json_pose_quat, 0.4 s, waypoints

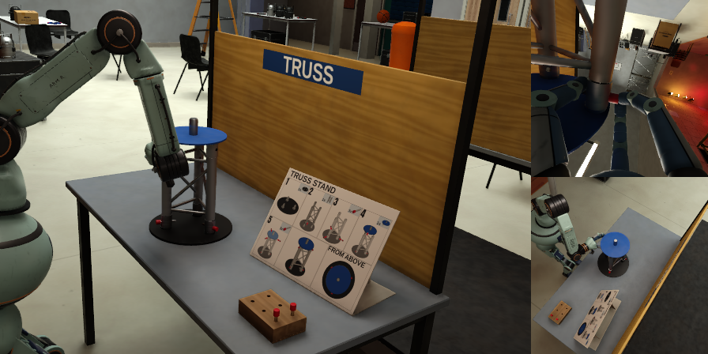R 426 -1 1005, 46 88 -7, -84 46 30, 30, tips 0 -56 146, 5 2 144, -5 5 145. Base. Camera -548 -1309 1484, 70 63 -33, 68 -73 6
{"arm": {"position": [0.426, -0.001, 1.005], "rotation": [0.524, -0.280, 0.676, 0.436], "gripper": 0.030, "thumb": [0.000, -0.056, 0.146], "index": [0.005, 0.002, 0.144], "middle": [-0.005, 0.005, 0.145]}, "base": [0.000, 0.000, 0.000]}

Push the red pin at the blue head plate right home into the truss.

{"arm": {"rotation": [0.522, -0.276, 0.677, 0.438], "gripper": 0.045, "thumb": [0.000, -0.072, 0.145], "index": [0.015, 0.006, 0.147], "middle": [-0.014, 0.009, 0.148]}}
